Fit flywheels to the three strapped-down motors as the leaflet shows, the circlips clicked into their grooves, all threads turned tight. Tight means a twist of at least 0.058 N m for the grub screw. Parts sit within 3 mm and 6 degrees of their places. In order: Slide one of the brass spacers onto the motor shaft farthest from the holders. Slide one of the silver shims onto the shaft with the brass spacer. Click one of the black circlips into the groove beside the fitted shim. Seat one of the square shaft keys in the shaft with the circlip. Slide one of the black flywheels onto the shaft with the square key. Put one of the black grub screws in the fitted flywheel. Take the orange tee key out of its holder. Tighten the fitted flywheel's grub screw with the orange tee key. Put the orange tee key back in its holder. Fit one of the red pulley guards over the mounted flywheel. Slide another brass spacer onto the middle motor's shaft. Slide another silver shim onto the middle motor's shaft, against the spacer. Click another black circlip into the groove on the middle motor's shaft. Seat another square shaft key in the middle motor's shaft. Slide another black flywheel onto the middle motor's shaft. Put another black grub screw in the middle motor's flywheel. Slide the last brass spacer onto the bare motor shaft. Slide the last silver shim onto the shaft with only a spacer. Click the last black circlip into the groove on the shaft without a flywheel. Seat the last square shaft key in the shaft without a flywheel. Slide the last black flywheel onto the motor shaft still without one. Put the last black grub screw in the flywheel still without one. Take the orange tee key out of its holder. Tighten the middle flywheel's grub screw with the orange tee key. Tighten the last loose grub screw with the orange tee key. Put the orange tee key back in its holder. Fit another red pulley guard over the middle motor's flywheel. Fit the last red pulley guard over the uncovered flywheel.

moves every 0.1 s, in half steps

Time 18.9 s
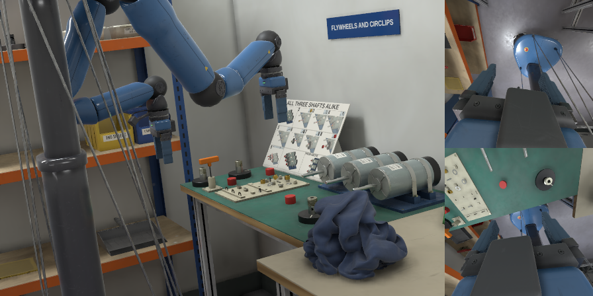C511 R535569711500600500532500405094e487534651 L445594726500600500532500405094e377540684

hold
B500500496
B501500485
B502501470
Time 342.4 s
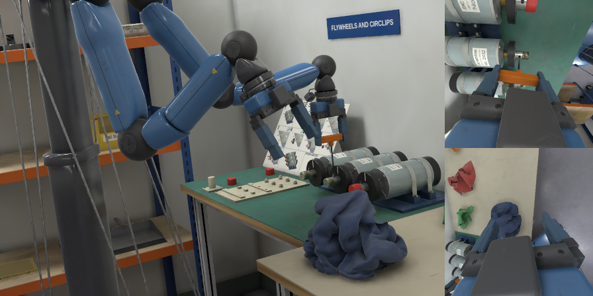C511 R532561556541590483423524440094e447554590 L575592712501600499408501460075e495543707

L498498500498388500500
L498498500500388500500
L500500500500388502500
L500500500498388502500
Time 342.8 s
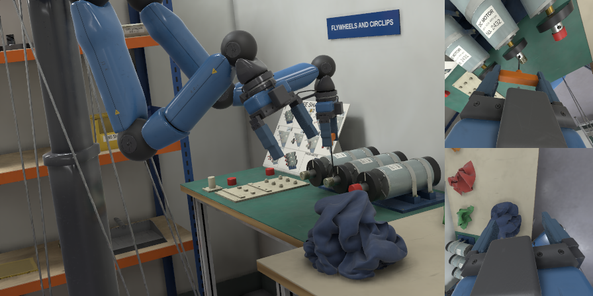C511 R532561556541590483423524440094e447554590 L575592712501600500471500404075e495543707

L500498498498386500500
L500498498500386500500
L500500500500388502500
L500500500498388502500
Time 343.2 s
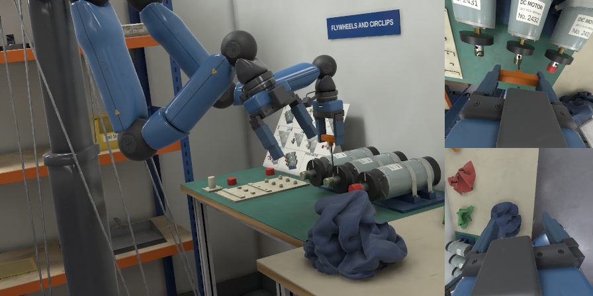C511 R532561556541590483423524440094e447554590 L575592712500600501555500416075e496542706

L500498500498388500500
L500498500500386500500
L500500500500386500500
L500500500500388500500
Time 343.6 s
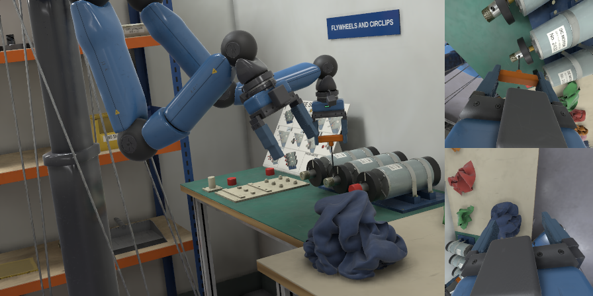C511 R532561556541590483423524440094e447554590 L575592712500600500599500488075e496542707

L500498500500388502500
L500498500498386502500
L500500500498386500500
L500500500500396500500
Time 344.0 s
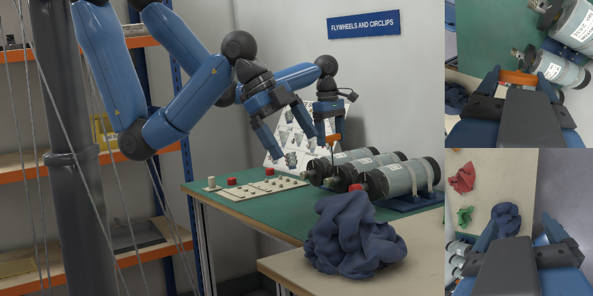C511 R532561556541590483423524440094e447554590 L575592712499600499573501569075e497542707

L500504500500436500500
L500508500500478500500
hold
hold
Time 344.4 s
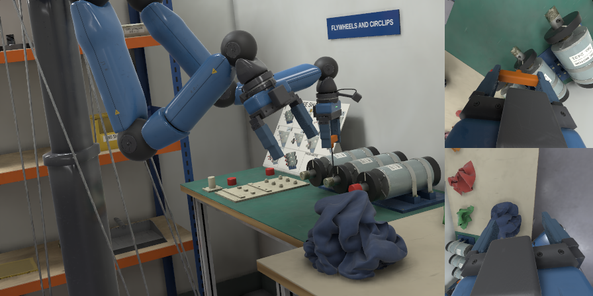C511 R532561556541590483423524440094e447554590 L575593712499600499550501587075e496542707

L500500500
hold
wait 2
L500500500500550500500
L500502500500598500500
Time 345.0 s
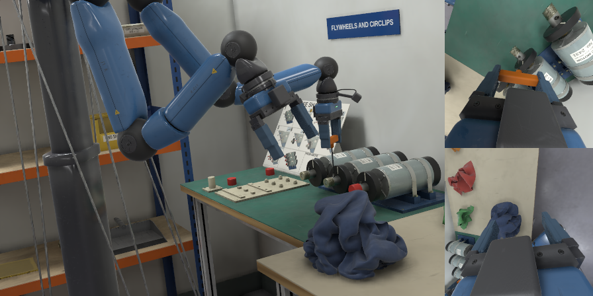C511 R532561556541590483423524440094e447554590 L575593712499600499563501578075e497542707

L498502498502614498500
L498502498500614498500
L500502500500616500500
L500502500500616500500
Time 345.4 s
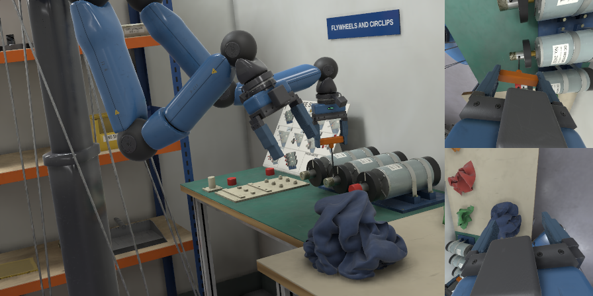C511 R532561556541590483423524440094e447554590 L575594712499600500600501500075e496542706

L498500500500614498500
L498498500500614498500
L500498500500616500500
L500498500500616500500
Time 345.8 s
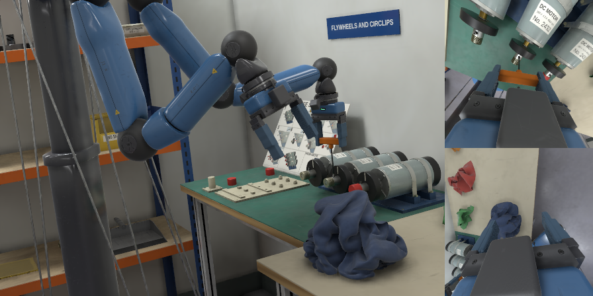C511 R532561556541590483423524440094e447554590 L575594712500600500563500422075e495543706

L500498502500614498500
L498498502500614498500
L500498500502616498500
L500498500502616498500
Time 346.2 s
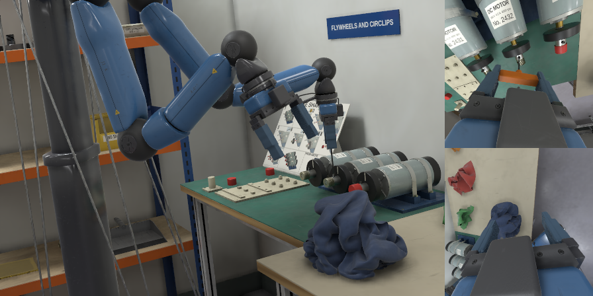C511 R532561556541590483423524440094e447554590 L575594712501600500479500402075e495543707

L500498502502616498500
L502498502502614498500
L502498500502614500500
L502498500502616498500
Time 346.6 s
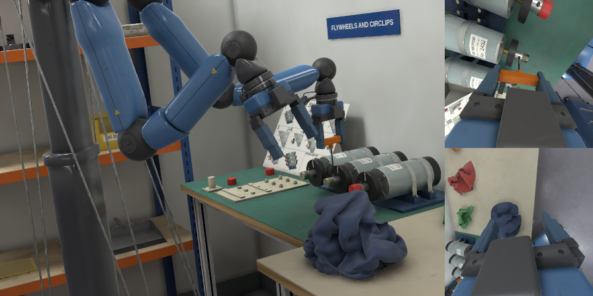C511 R532561556541590483423524440094e447554590 L575594712501600499411500454075e495543707

L500498500500616498500
L500498502500616498500
L502500500502616498500
L502500500502614498500
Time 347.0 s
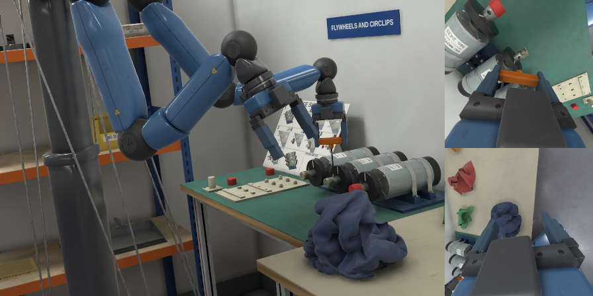C511 R532561556541590483423524440094e447554590 L575594712500600498409501542075e496542707

L500500500500614498500
L500498500500606498500
L500496500500558498500
L500492500500508498500
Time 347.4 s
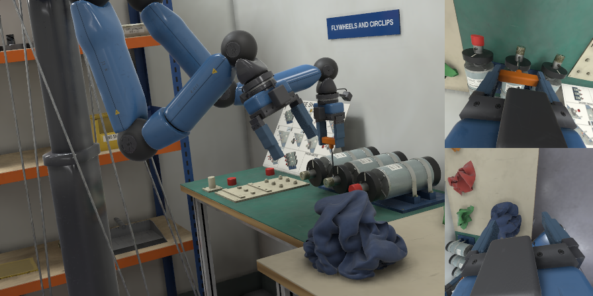C511 R532561556541590483423524440094e447554590 L575594712499600498457501590075e496542707

L500488500500488498500
L500486500500478498500
L500488500500444500500
L498500500500406502500
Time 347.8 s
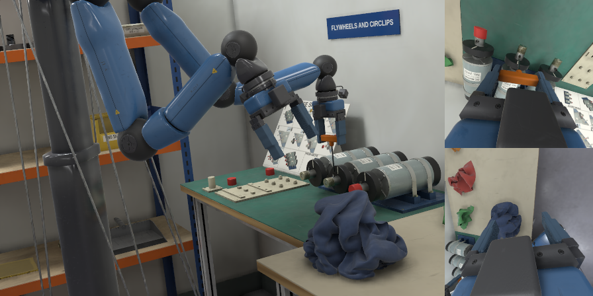C511 R532561556541590483423524440094e447554590 L576592712501600498436502577075e496542707

L498502500500390502500
L498500500498390502500
L500500500498388500500
L498500500500388500500
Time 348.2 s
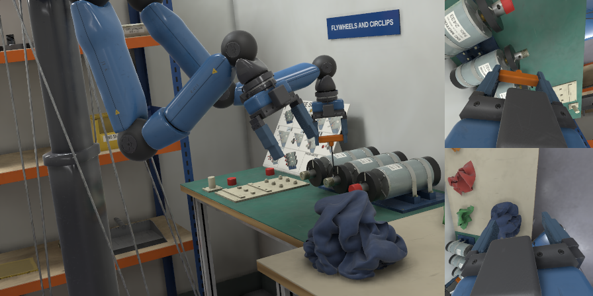C511 R532561556541590483423524440094e447554590 L576592712501600498400501502075e495543707

L498498500500388502500
L498498500500386502500
L498498500500388502500
L498500500498388500500
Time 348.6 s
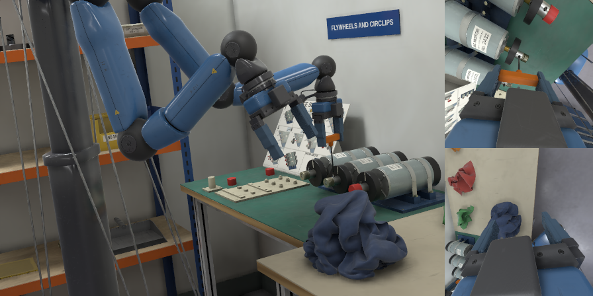C511 R532561556541590483423524440094e447554590 L575592712501600500433501425075e495543707

L500500500498386500500
L500500498498388502500
L500498498500388502500
L500498500500388500500
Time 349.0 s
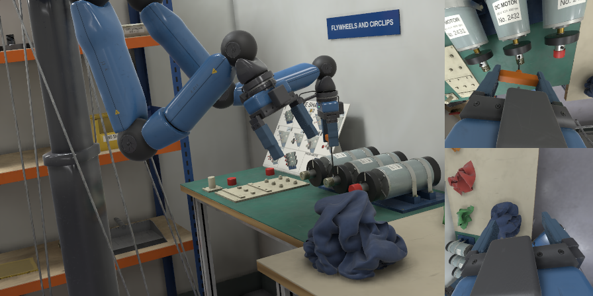C511 R532561556541590483423524440094e447554590 L575592712501600500515500401075e495543707

L500498500500388500500
L500500498500386500500
L500500498498388500500
L500498500498388500500
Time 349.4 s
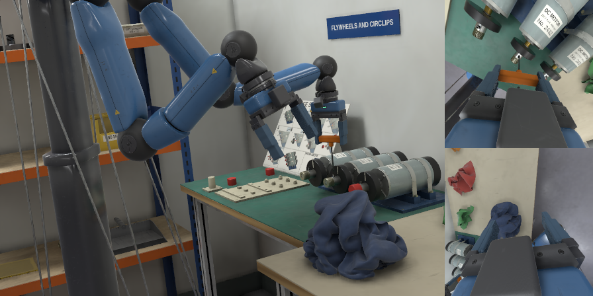C511 R532561556541590483423524440094e447554590 L575592711500600500585500447075e496542706

L500498500500388502500
L500500500500388502500
L500500500500386500500
L500498500500386500500
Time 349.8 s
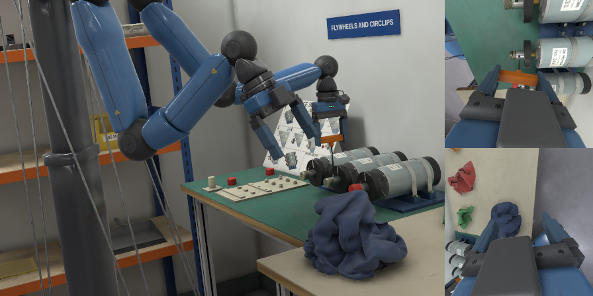C511 R532561556541590483423524440094e447554590 L575592711499600500595501532075e496542706

L500498500498388500500
L500500502498396500500
L500506502500436500500
L500508500500478500500
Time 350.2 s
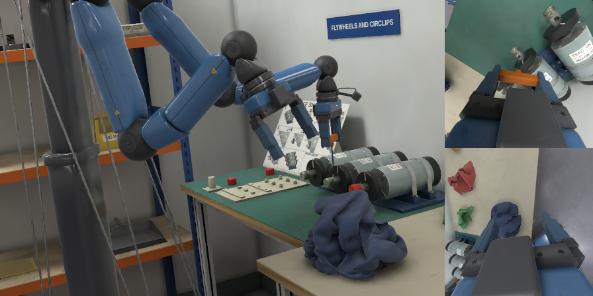C511 R532561556541590483423524440094e447554590 L575593712499600499552501586075e496542707

L500506498
hold
hold
L500502500500550500500
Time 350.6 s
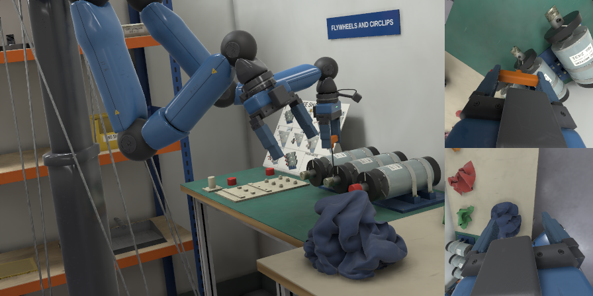C511 R532561556541590483423524440094e447554590 L575594712499600499555501584075e496542707

L500502500500600500500
L498502498500614498500
L498502498500616498500
L500502500500616500500
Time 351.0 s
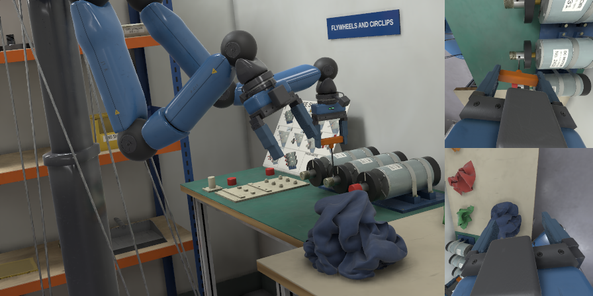C511 R532561556541590483423524440094e447554590 L575594712500600500599500511075e496542706

L500502500500616500500
L498500500500614498500
L498500500500616498500
L500500500500616500500
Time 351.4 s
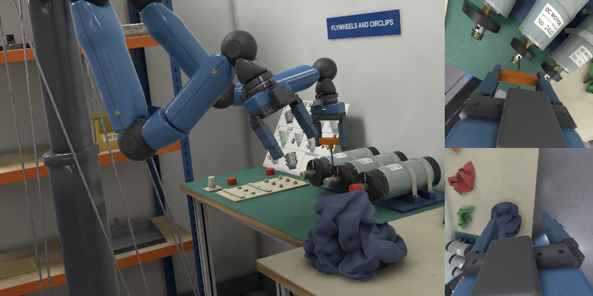C511 R532561556541590483423524440094e447554590 L575594712501600500571500429075e495543706

L500500500500614500500
L500500502500616498500
L500500502500616498500
L500500500502616498500
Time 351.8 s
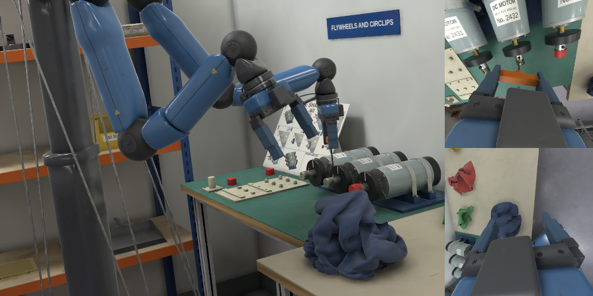C511 R532561556541590483423524440094e447554590 L575594712501600499489500401075e495543707

L500500500502616498500
L500500502502614500500
L502500502502614500500
L502500502502614498500
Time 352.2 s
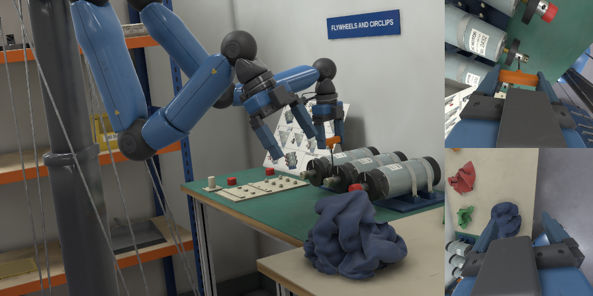C511 R532561556541590483423524440094e447554590 L575594712501600499416500445075e495543707

L502500502500616498500
L502500500502616498500
L502500500502616498500
L502500500502614498500
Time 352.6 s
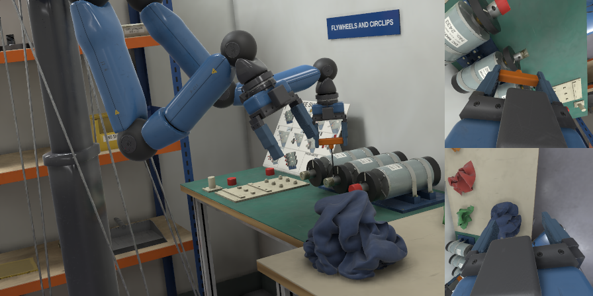C511 R532561556541590483423524440094e447554590 L575594712500600498405501531075e496542707

L502500500500614498500
L502500500500616498500
L500498500500608498500
L500496500500558498500
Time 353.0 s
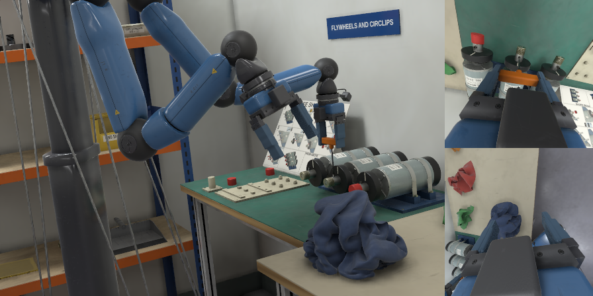C511 R532561556541590483423524440094e447554590 L575594712499600498456501590075e496542707

L500492500500506498500
L500488500500488498500
L500486500500480498500
L500490500500444500500
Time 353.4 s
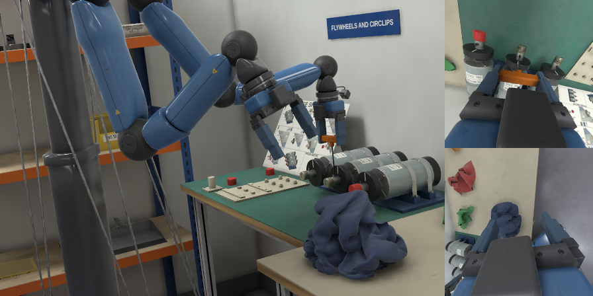C511 R532561556541590483423524440094e447554590 L576592712500600498444502583075e496542707

L498500500500406502500
L500500500500390500500
L498500500500388500500
L498500502498388502500
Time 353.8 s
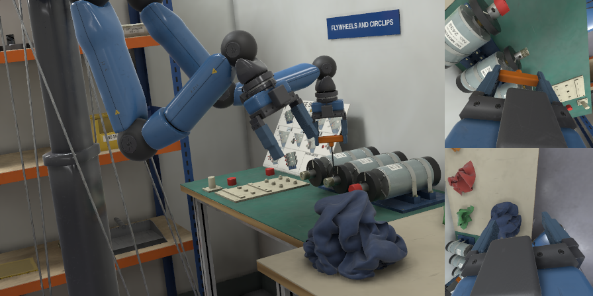C511 R532561556541590483423524440094e447554590 L575593712501600499401501514075e495543707

L498500502498386502500
L498498500500386500500
L498498498500388500500
L498500498498388502500
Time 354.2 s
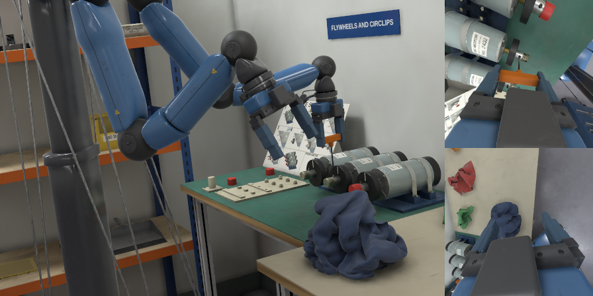C511 R532561556541590483423524440094e447554590 L575592712502600499426501433075e495543707

L498500500498388502500
L500498500500388500500
L500498500500388500500
L500500498498388502500
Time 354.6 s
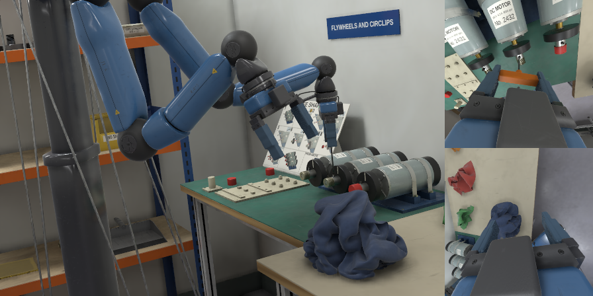C511 R532561556541590483423524440094e447554590 L575593712501600500503500400075e495543707

L500500498498386502500
L500498498500386500500
L500498500500388500500
L500500500500388500500
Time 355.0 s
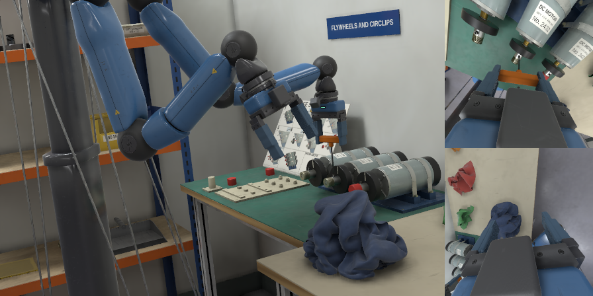C511 R532561556541590483423524440094e447554590 L575592712500600500579500438075e496543706

L500500500498386500500
L500498500498386500500
L500498500500388502500
L500500500500388502500
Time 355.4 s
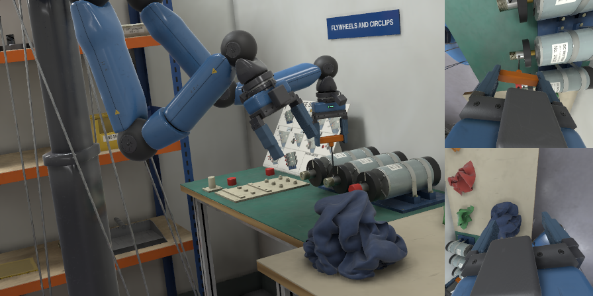C511 R532561556541590483423524440094e447554590 L575592712499600500598501521075e496542706

L500500500500388500500
L500498500500386500500
L500500500498394500500
L500504500498436500500
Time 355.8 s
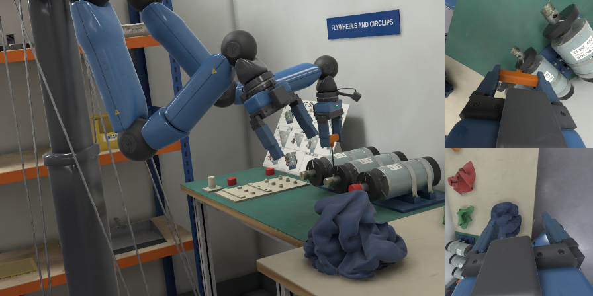C511 R532561556541590483423524440094e447554590 L575593711499600499553501585075e496542707

L500508500500478500500
L500506500
hold
hold
L500502500500544500500
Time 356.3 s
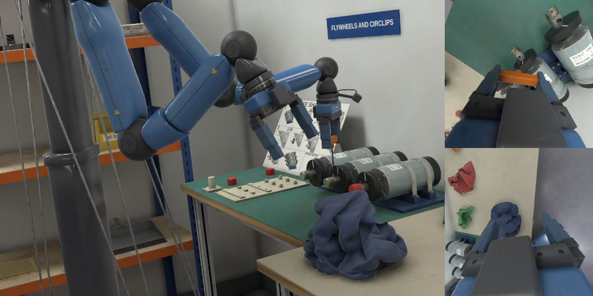C511 R532561556541590483423524440094e447554590 L576594711500600499550501587075e496542707

L498504500500588500500
L498504500500602500500
L498504500502602500500
L498504500502602500500
